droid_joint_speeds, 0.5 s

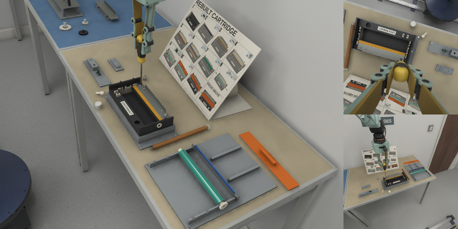R joints 27 25 102 0 53 145, 669 -320 221, 0 0 -100, -15 99 0, 30. Torso joints 15. Base. Camera 197 -1220 818, 43 62 -66, 86 -50 8

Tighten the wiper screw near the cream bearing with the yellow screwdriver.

[0.02, -0.03, -0.07, 0.00, 0.11, -0.58, 0.88, 0.000, 0.000, 0.000, 0.000]
